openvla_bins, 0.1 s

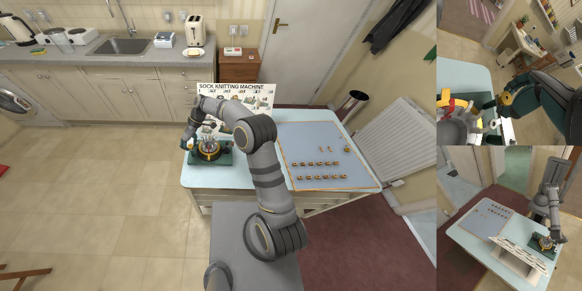R -134 1 707, 0 58 81, -75 54 -39, 31, tips 12 17 104, 20 61 105, 6 62 105. Base. Camera 698, 0 -58 -81

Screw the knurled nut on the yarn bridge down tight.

128 128 128 128 130 131 74 128 130 128 128 126 128 128 126 128 128 128 128
